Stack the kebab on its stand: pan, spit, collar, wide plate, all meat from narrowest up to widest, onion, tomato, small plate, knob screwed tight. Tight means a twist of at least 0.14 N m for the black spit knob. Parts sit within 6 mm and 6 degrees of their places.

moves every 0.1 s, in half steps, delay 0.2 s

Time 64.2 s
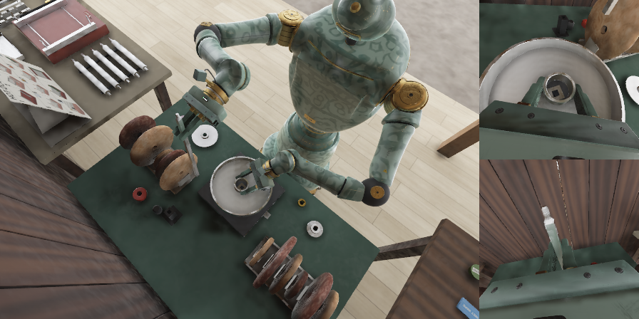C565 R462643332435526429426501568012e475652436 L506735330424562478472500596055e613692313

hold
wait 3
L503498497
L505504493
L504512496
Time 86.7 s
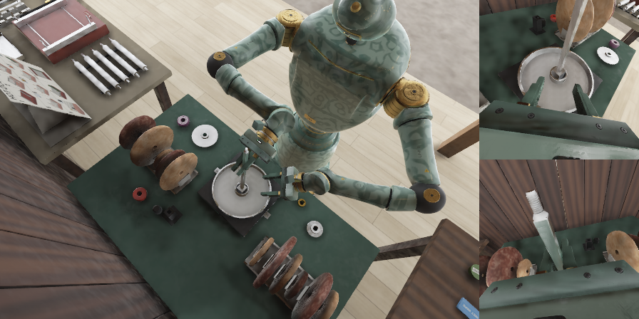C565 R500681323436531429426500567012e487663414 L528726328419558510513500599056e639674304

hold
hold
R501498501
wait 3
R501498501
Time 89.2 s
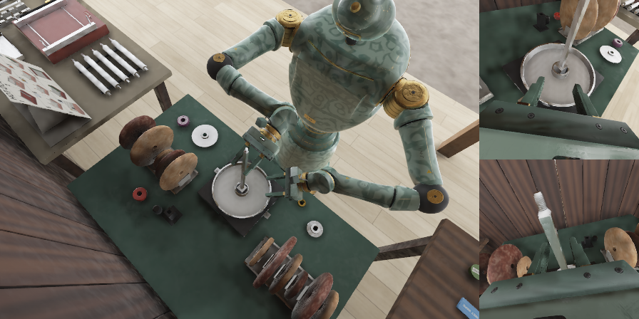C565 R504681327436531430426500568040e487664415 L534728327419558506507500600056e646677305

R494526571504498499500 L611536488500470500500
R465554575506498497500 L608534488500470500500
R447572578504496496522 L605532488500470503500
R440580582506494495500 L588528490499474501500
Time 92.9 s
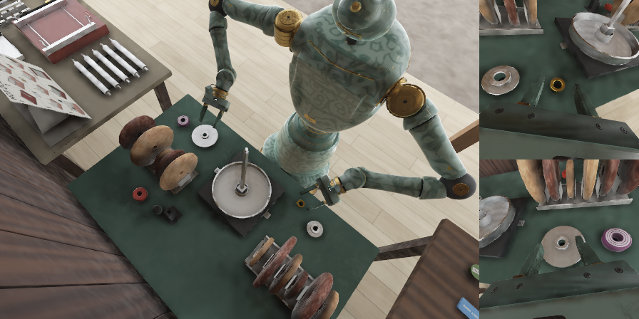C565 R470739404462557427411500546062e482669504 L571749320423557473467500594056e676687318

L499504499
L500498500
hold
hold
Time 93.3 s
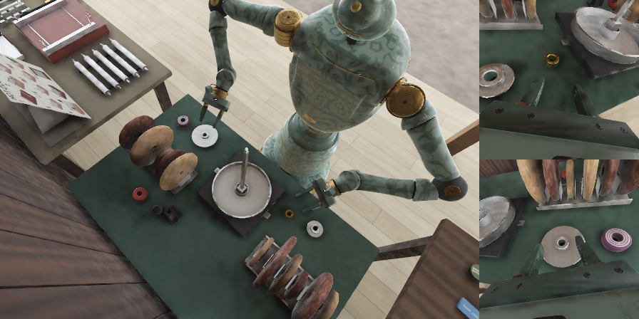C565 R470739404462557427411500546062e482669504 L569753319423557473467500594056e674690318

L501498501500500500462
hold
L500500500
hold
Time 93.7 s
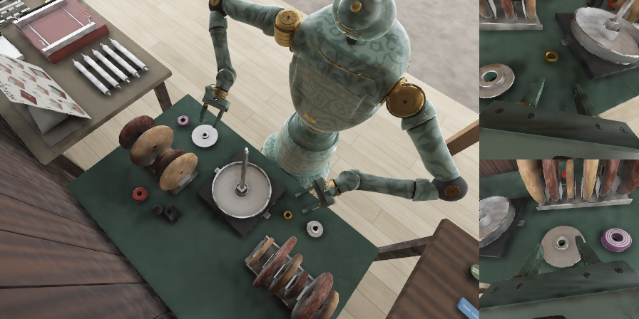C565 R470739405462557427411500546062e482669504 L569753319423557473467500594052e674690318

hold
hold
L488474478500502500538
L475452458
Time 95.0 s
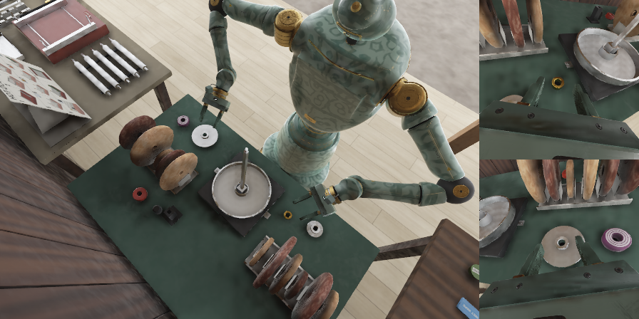C565 R470739405462557427411500546062e482669504 L563741309422557474469500595056e671683314

L483516496
L468534491
L465538491
L472534493
L479532495
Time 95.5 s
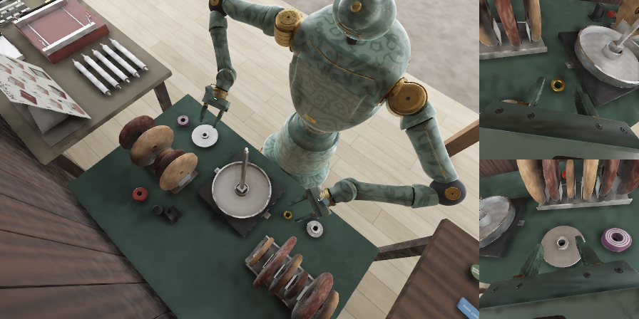C565 R470739405462557427411500546062e482669504 L558746307422557474469500595056e668686313

L485528495
L490516498
L497504500
hold
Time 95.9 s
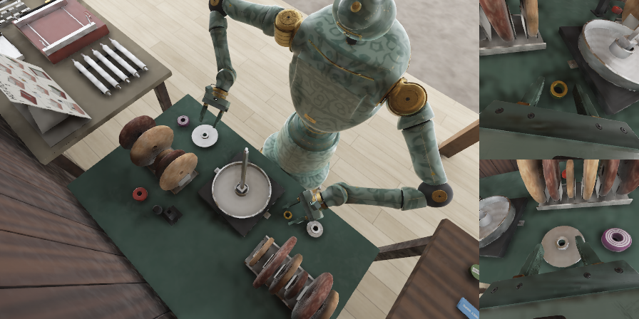C565 R470739404462557427411500546062e482669504 L554753306422557474469500595056e662692313

L503500500500500500462
hold
hold
hold
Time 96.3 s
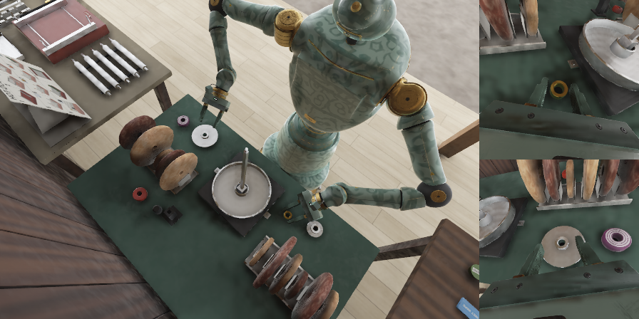C565 R470739405462557427411500546062e482669504 L554753306422557474469500595031e661692313

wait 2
L499468501
L499436501500502500500
L493412504
L484402506500504500500
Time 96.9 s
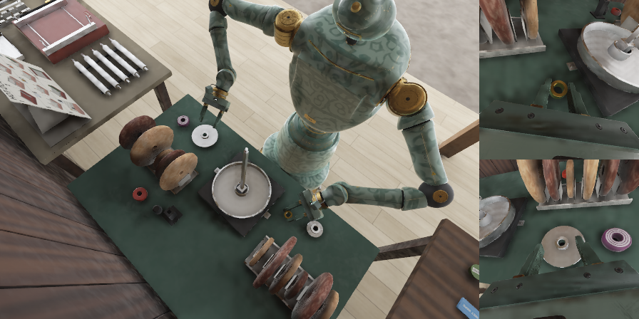C565 R470739404462557427411500546062e482669504 L553749306422557474469500595031e662691313

L473392509500506500500
L464384511500508500500
L461380514500508500500
L461382514500508500500
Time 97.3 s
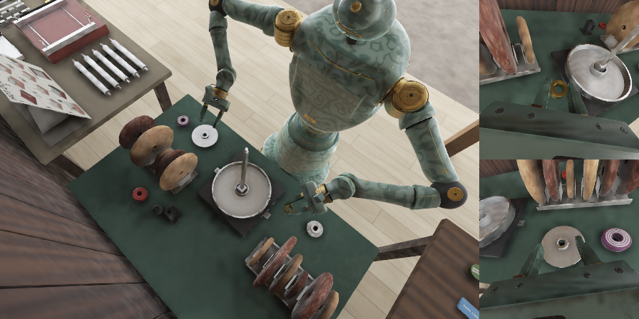C565 R470739404462557427411500546062e482669504 L549727307421557477472500596031e662680309

L463382512500506500500
L463382512500506500500e461438487
L461380514500508500500
L461384514500508500500
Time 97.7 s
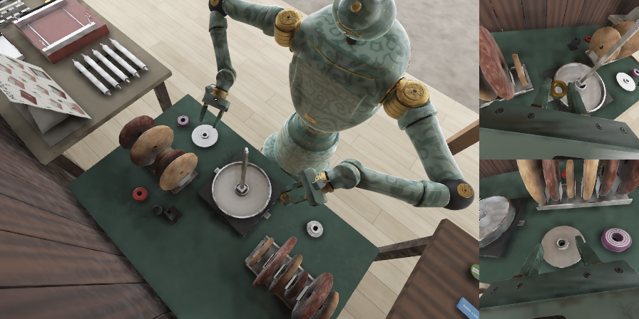C565 R470739404462557427411500546062e482669504 L541701310420557481476500597031e655669305

L461382514500508500500
L460380512500508500500
L461382514500506500500
L464388514499506501500
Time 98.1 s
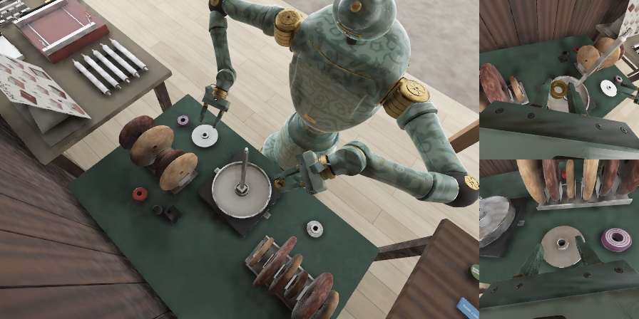C565 R470739404462557427411500546062e482669504 L532676312420558485482500598031e646655303

L471406510500506503500
L480432508501504501500
L490462504
hold
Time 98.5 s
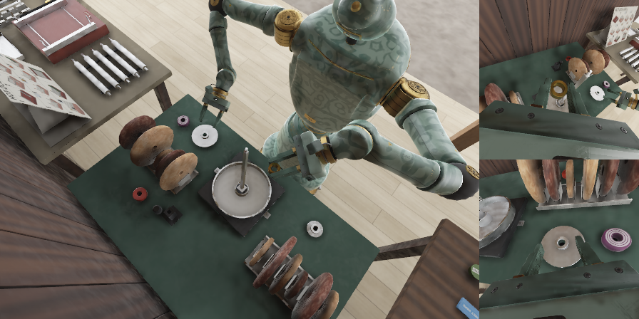C565 R470739405462557427411500547062e482669504 L525654314419557489487500599031e637644305

L500498500
hold
hold
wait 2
L482502519e481490503
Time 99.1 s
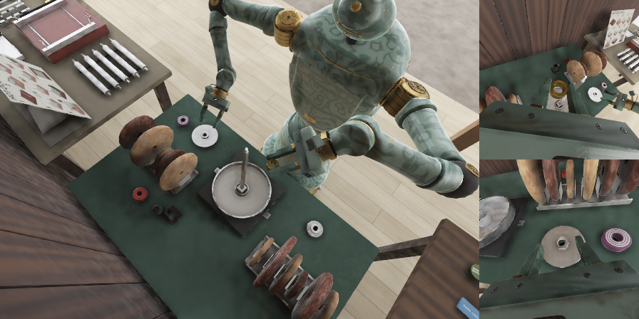C565 R470739405462557427411500546062e482669504 L523651315419557489487500599031e634642305

L460504539e459482508
L442506553
L441506557
L448506550
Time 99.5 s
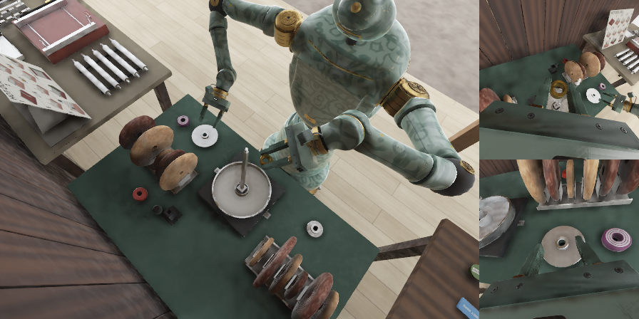C565 R470739404462557427411500546062e482669505 L518652320419557489487500599031e630640306

R501498501 L460506539
L478516523
L494528508
L503534500
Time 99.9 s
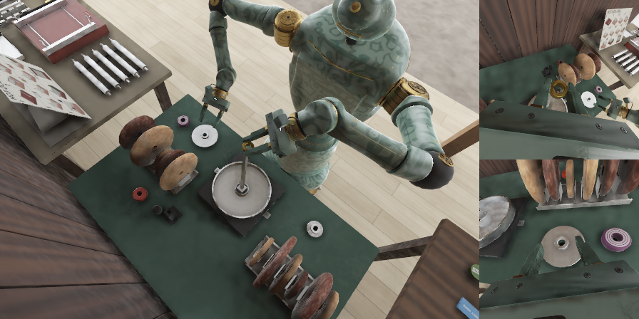C565 R470739405462557427411500546062e482669505 L507654329419557489487500599031e617638309

L503534500
L501520501
hold
hold
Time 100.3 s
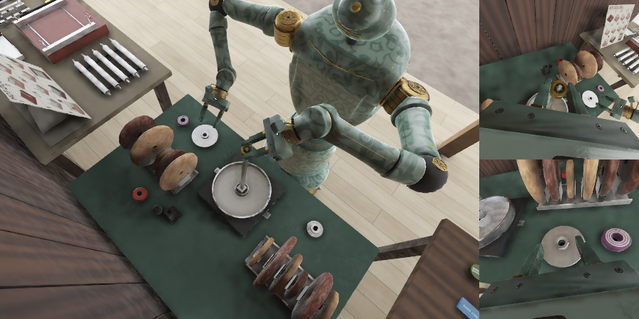C565 R470739405462557427411500546062e483669505 L507661330419557489487500599031e616641308

hold
hold
R497506494 L500530500
R495512488 L500564500
R495514486 L499588499
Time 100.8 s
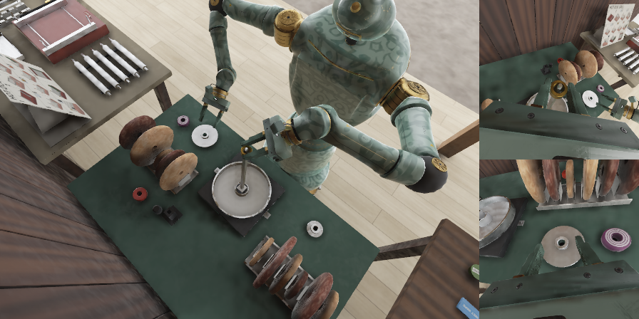C565 R470739405462557427411500546062e483669505 L507662330419557489487500599031e616642308

R494512487 L501598499
R495512488e488502478 L503604500
R495512488 L501604501
R493512490 L500606500
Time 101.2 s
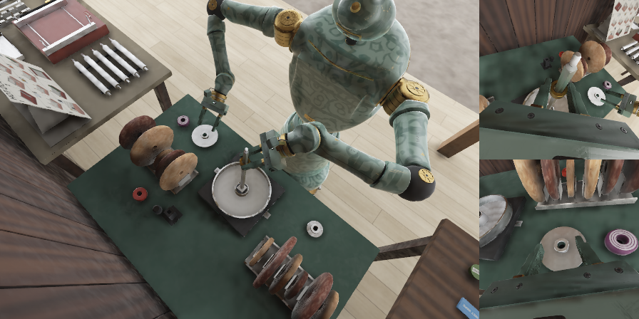C565 R468742402462557427411500546062e480670501 L506682330419557490487500599031e616652306

R496512490 L500602500
R496512490 L501604501
R498512491 L501602501
R497512494 L501604499
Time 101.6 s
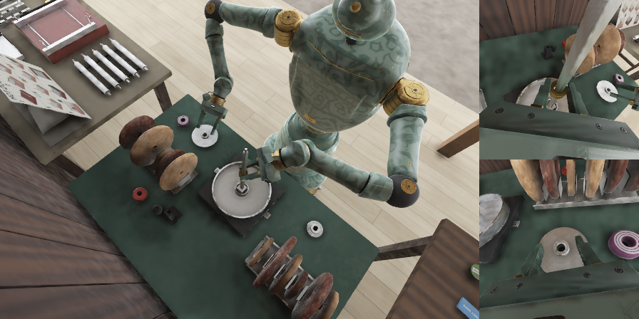C565 R467745399462557427411500546062e478671497 L506705330419557490487500599031e616667306

R497510494 L500600500
R497510494 L500588500
R497510494 L500570500
R499510496 L501550499
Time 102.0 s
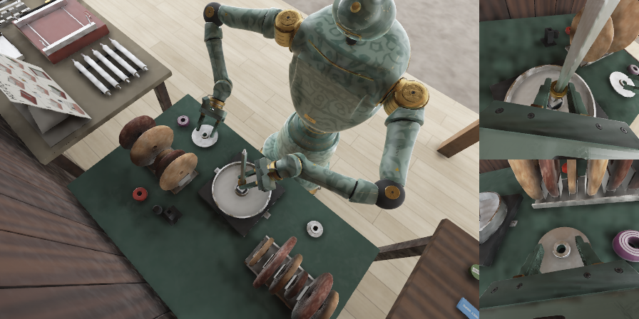C565 R466748398462557427411500546062e477673494 L506728330419557490487500599031e616682308

R499510496 L501534499
L501518499
hold
hold
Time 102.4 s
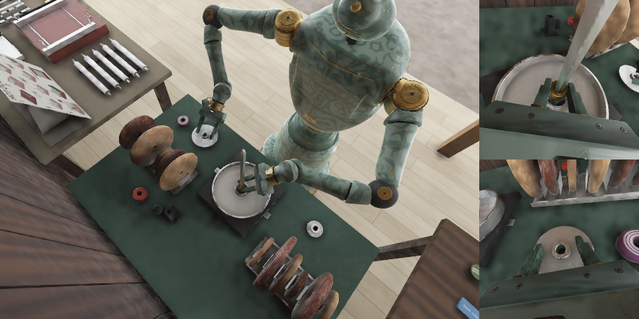C565 R466750397462558427411500546062e477674492 L507738330419557490488500599030e616689311

R500500500
R500500500500500500460 L500500500500498500517
hold
L500498500500500500500
hold
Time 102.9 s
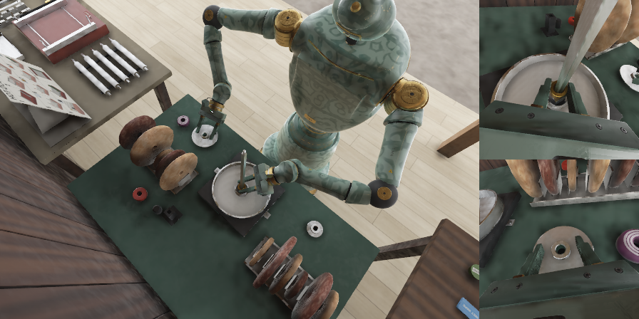C565 R466750396462558427411500546062e477674492 L507738330419557489487500599041e616690311

hold
hold
hold
hold
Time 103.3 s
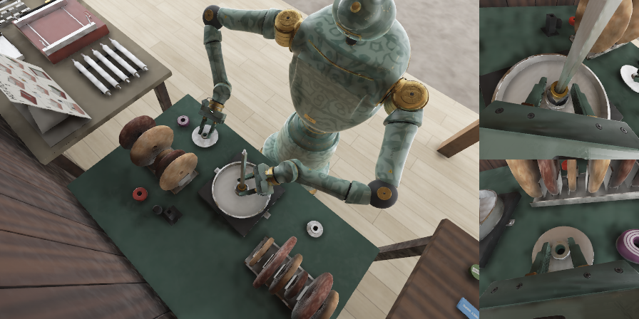C565 R466750396462558427411500546035e477674492 L507738330419557489487500599047e616690311

R500470500 L520480504
R501440499 L544462503
R508418490499496501500 L563460489498494504500
R511408479499494501500 L574472468497488506500
R517400463500490500500 L581488440495480510500
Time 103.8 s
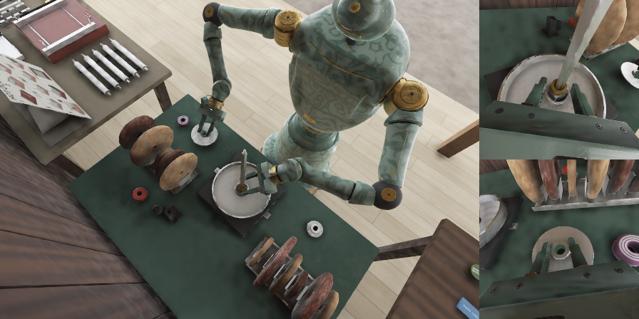C565 R466744396462558428411500546035e477671494 L511734330419557489487500599047e620688309

R522396450500486500500 L587500418492474515488
R525394445500484500500e490462480 L593508407491470517500
R527394443500486500500e486454470 L595508405492468515500
R527396446500486500500 L595508405492468515500
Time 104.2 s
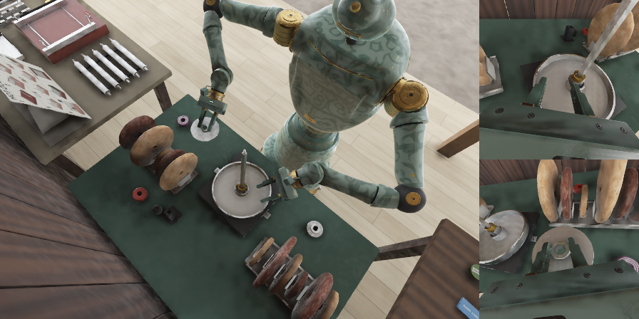C565 R469724389467557425408500540035e477665496 L528731318417551476473502596046e639689308

R528394445500484500500 L596508404491468517500
R527392443500486500500 L598506405491470517500
R527396446500486500500 L598508408491470517500
R527396446500486500500 L598508408491468517500e556488522
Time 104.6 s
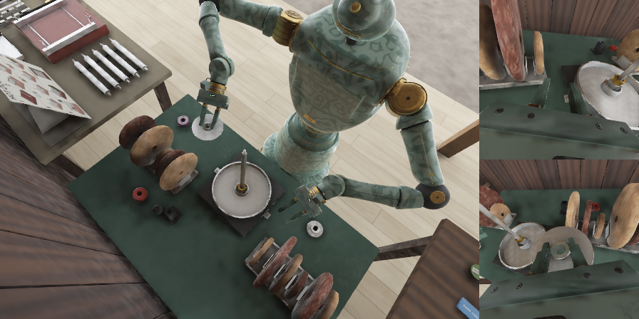C565 R474701377476557422404500529035e475654489 L548732298420539454452503588035e660691312

R527394446499486499500 L591508406491468517500
R528394445497484500500 L561512401492474515500
R528394445499484501500e512438451 L529518398494480511500
R526396446500486500500e515440451 L495516421497488506500
